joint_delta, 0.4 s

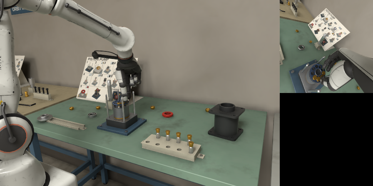R joints 14 2 114 21 50 -78, 581 -34 139, -3 -3 -100, 88 48 -4, 30, tips 21 39 176, 34 91 178, 9 91 178, -14 57 86, -32 58 77. Torso joints 406. Base. Camera -209 -585 432, 82 49 -28, 50 -86 -5

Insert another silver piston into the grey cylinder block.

R503487482474530516498t501502500i499499500m500500500r500500505l501499506 B500500500
